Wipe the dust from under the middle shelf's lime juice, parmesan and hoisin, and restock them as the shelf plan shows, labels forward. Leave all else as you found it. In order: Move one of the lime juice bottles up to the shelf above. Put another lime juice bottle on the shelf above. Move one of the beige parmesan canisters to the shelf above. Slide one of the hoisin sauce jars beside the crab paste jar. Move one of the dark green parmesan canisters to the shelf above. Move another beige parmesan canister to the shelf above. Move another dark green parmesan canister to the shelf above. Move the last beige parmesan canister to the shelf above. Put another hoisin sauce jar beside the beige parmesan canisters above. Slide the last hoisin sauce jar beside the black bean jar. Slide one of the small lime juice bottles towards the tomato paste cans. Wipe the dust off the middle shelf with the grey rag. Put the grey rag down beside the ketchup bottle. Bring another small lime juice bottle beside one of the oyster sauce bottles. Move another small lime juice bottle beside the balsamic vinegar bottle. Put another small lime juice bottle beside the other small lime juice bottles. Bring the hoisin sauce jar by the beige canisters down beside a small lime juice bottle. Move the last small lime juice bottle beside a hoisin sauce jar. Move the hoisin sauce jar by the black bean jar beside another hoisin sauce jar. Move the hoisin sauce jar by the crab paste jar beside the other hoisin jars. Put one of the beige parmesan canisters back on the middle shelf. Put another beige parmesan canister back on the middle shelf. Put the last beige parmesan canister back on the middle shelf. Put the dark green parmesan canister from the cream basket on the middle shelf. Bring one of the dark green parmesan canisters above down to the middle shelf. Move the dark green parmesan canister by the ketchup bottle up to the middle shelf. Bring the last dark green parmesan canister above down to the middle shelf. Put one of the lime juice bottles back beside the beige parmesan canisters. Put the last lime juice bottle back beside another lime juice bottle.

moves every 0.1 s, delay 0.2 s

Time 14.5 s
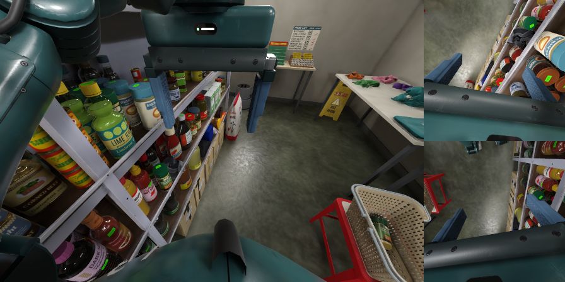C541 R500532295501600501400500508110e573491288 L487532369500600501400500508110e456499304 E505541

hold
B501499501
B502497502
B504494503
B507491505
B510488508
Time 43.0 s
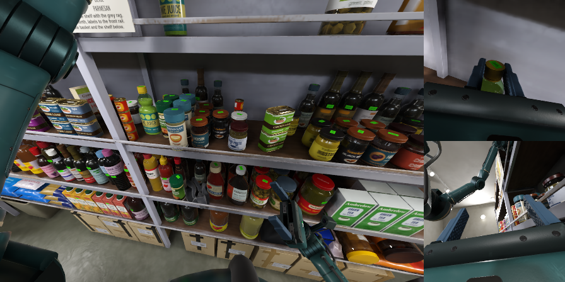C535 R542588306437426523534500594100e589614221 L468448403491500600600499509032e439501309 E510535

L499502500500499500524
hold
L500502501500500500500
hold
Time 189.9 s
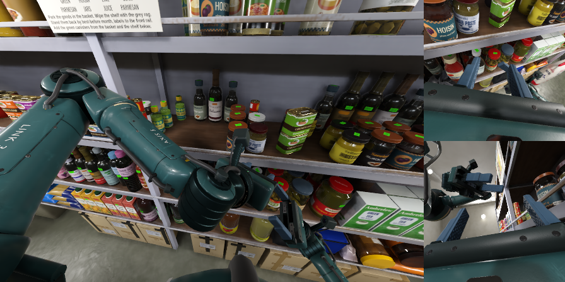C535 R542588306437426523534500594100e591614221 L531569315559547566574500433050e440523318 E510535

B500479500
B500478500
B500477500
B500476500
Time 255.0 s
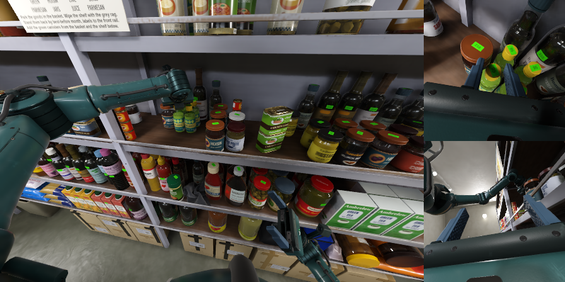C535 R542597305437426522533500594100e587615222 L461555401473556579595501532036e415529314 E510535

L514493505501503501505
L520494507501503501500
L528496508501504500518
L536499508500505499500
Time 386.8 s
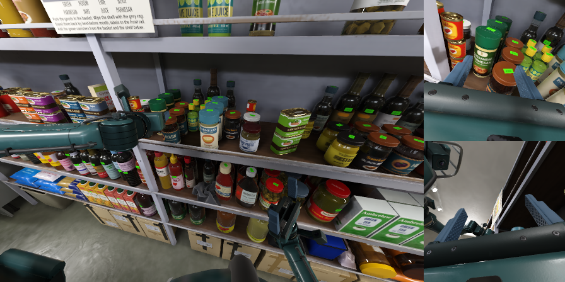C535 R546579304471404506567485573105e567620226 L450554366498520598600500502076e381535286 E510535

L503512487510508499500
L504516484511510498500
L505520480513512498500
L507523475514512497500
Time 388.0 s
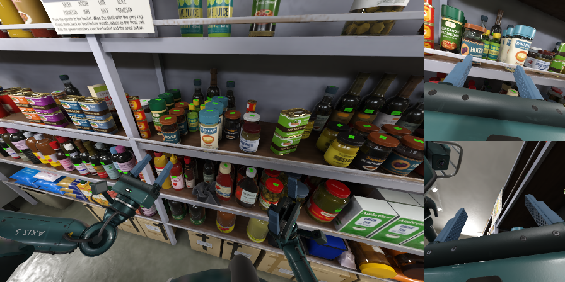C535 R546579304471404506567485573105e567620226 L460577331539474588591499459076e375554275 E510535

hold
hold
hold
B500495498
B500488495
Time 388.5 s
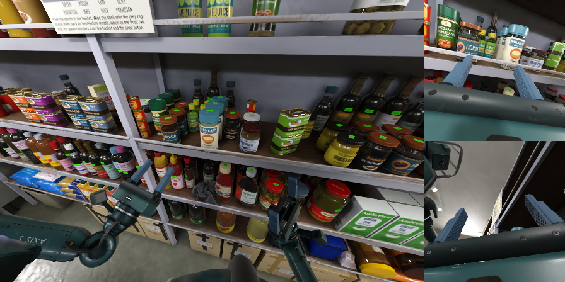C535 R546579304471404506567485573105e567620226 L461578329540472587591500458076e375555276 E510535

B501480492
B501474490
B501471489
B501471489
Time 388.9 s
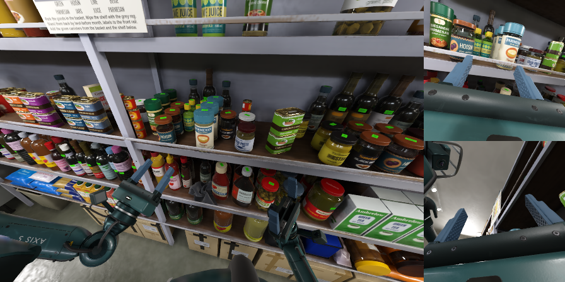C535 R546579304471404506567485573105e569620226 L461578329540472587591500458076e377554276 E510535

B501474490
B501480492
B501489495
hold
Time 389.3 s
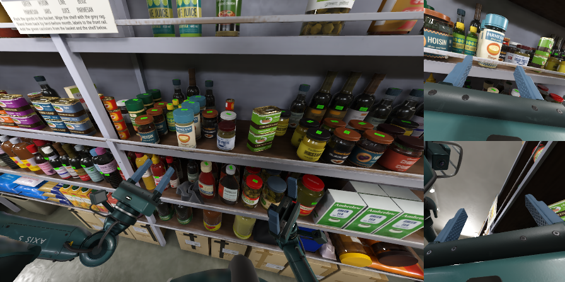C535 R546579304471404506567485573105e568620226 L461578329540472587591500458076e376554276 E510535

hold
hold
hold
hold
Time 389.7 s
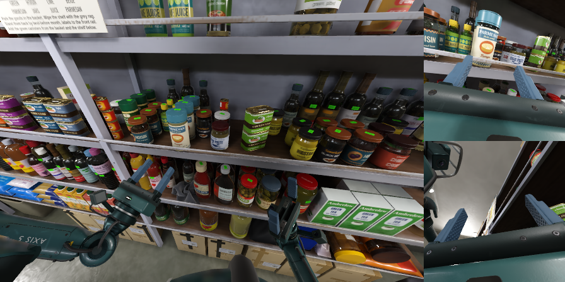C535 R546579304471404506567485573105e567620226 L461578329540472587591499458076e375554275 E510535

hold
L505494506500499500500
L512487514500498500500
L519479522500496500500
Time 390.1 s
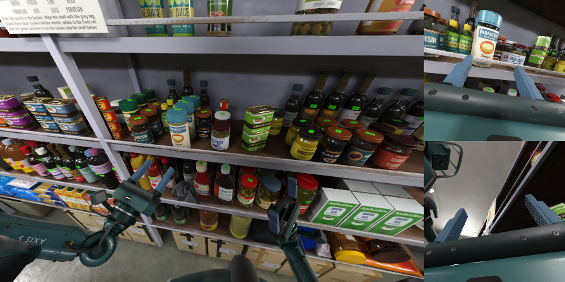C535 R546579304471404506567485573105e567620226 L461578330540472587591500459076e376555277 E510535

L524473527500495500500
L527468527499495501500
L527465525498494501503e524493535
L525463520497494501500e525489533
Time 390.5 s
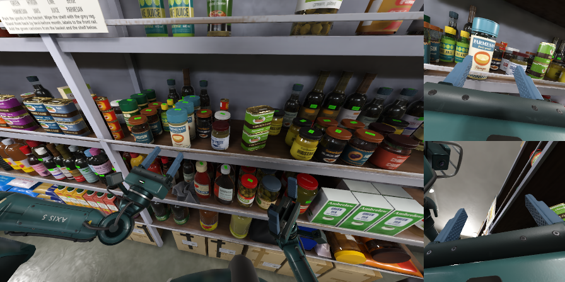C535 R546579304471404506567485573105e567620226 L470567340534472590593500464076e383555289 E510535

L523462516497495501500e524484529
L520464511497496501500e520485523
L517466507496497501500e520482519
L515462503495496501500
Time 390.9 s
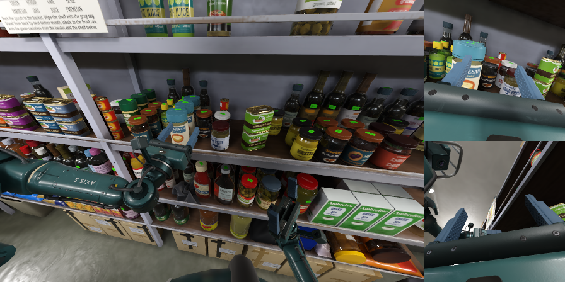C535 R546579304471404506567485573105e567620226 L481551349527476593596500472079e393549301 E510535

L516456500495496502503
L515453495494497502500
L512453490492497502504
L510453486492497502500
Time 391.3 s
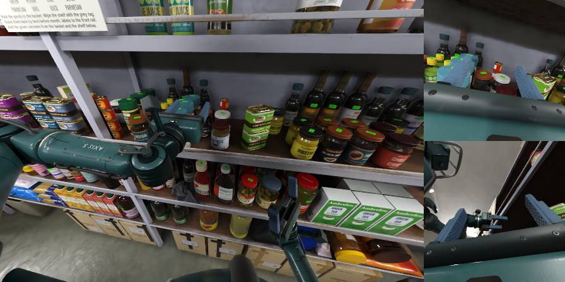C535 R546579304471404506567485573105e567620226 L488532350522484596597500478082e403537309 E510535

L508453485492498502500
L507454485491498502500
L507454486491498502500
L507458489492499501500
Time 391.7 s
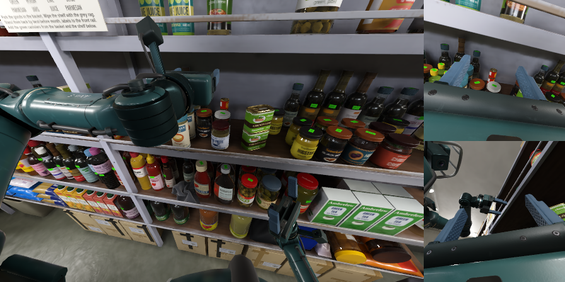C535 R546579304471404506567485573105e567620226 L492511344518496598598500482083e412522311 E510535

L506463492493499501503
L505468498493498501500
L505471502494497501500
L505473507494497501500
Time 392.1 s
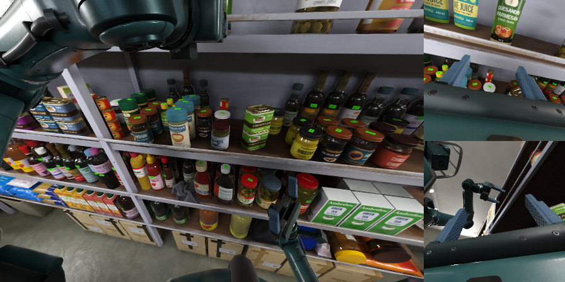C535 R546579304471404506567485573105e567620226 L495493340516509598599500484086e420509309 E510535

L507474513493497501503
L509473524492495501500
L511472533492494501500
L512475539491494500500
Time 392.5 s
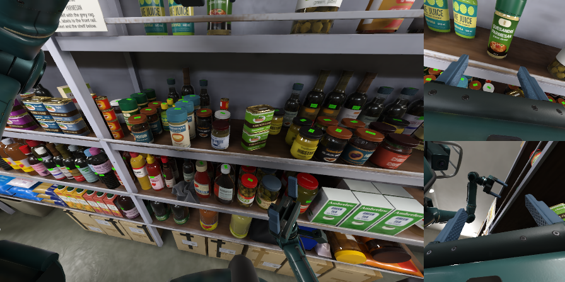C535 R546579304471404506567485573105e567620226 L498481344510520597599500489089e429502307 E510535

L511478542492494500500
L508484537494495500500
L505490527496496500500
L502495515
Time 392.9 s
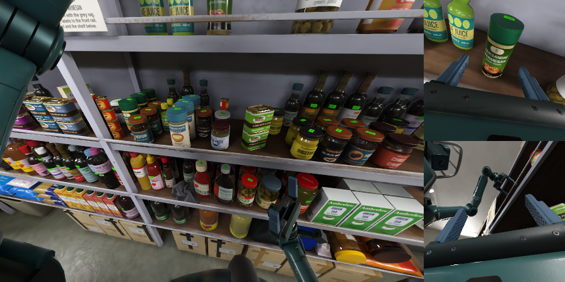C535 R546579304471404506567485573105e567620226 L502470361501534594600500499089e443496305 E510535

hold
hold
hold
L500497508499499500500
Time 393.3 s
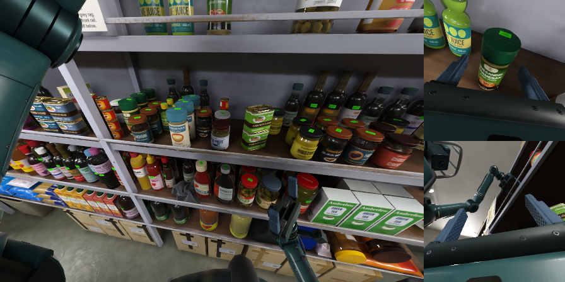C535 R546579304471404506567485573105e567620226 L503468367499536593600500501089e446495305 E510535

L501494515497497500500
L502493519497497500500
L502494519497497500500e519493494
L501495518498497500500
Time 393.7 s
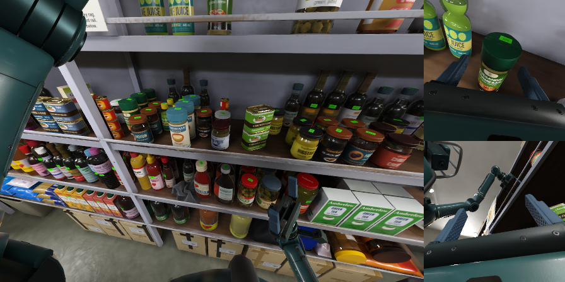C535 R546579304471404506567485573105e567620226 L503466371496539592600500504089e452493303 E510535

L501495514498498499500
L501497508
hold
hold
